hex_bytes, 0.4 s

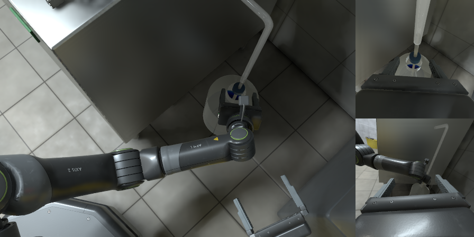R 190 780 41, -42 7 91, 84 -34 41, 110. L 176 918 325, 12 57 81, 99 0 -14, 80. Camera 1232, 0 96 27, 100 0 0

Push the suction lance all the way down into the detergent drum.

8008008018008008000008098024F880080080044F
